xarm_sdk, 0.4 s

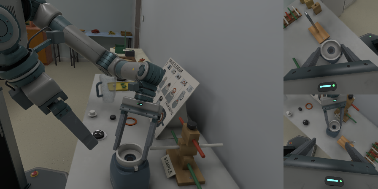R 513 -251 283, 29 37 -88, 78 -63 0, 128. L 626 -141 138, -12 -52 -85, -97 25 -1, 89. Base. Camera 709 -597 550, -11 90 -42, 99 15 6
right.set_servo_cartesian([512.8, -250.6, 282.5, -179.7, -28.0, 51.1])
right.set_gripper_position(850)
left.set_servo_cartesian([625.8, -141.0, 138.0, -179.4, -32.1, -104.7])
left.set_gripper_position(589)
base.move(0.0, 0.0, 0.0)

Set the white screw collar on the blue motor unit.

right.set_servo_cartesian([512.6, -250.4, 282.8, -179.8, -27.9, 51.1])
left.set_servo_cartesian([627.0, -140.5, 133.7, -180.0, -33.1, -104.3])
left.set_gripper_position(523)
